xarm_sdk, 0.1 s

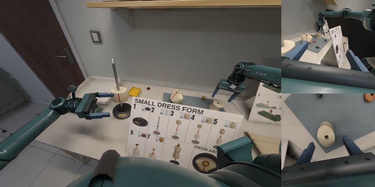R 393 -661 117, 0 0 -100, 73 69 0, 80. L 428 33 230, -20 -98 -1, -98 20 0, 110. Base. Head -16 41. Camera 110 -24 547, 72 -21 -66, -28 -96 0
right.set_servo_cartesian([393.3, -660.9, 116.8, -179.9, 0.1, 133.4])
right.set_gripper_position(620)
left.set_servo_cartesian([428.4, 33.2, 229.8, 178.6, -89.4, -100.4])
left.set_gripper_position(850)
base.move(0.0, 0.0, 0.0)
head.move(-16.0, 41.2)

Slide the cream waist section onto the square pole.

right.set_servo_cartesian([393.7, -660.3, 117.3, -179.8, 0.1, 133.3])
left.set_servo_cartesian([428.8, 34.1, 229.5, 175.8, -89.5, -97.7])
base.move(-4.2, -8.7, 0.0)
